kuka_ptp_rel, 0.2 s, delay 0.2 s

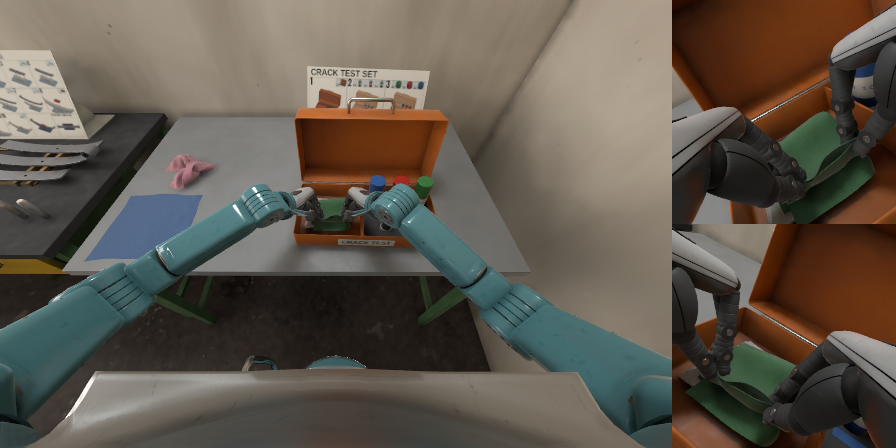R joints 34 17 -44 96 20 -62 47, 523 -26 885, 2 36 -93, 99 11 6, 0, tips 15 38 125, 19 51 126, 5 51 126. L joints 43 28 -57 98 25 -56 59, 523 54 885, 2 -36 -93, -99 10 -6, 0, tips 16 -40 125, 25 -49 125, 4 -51 125. Torso joints 353. Base. Head 0 54. Camera 126 0 1399, 58 0 -81, 0 -100 0

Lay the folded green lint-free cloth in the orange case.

R: PTP_REL {A1 -0.53, A2 0.15, A3 0.00, A4 0.24, A5 -0.26, A6 0.11, A7 0.19}
R: GRIP(0.6)
L: PTP_REL {A1 -0.45, A2 0.05, A3 -0.07, A4 0.15, A5 -0.47, A6 0.20, A7 0.21}
L: GRIP(0.1)
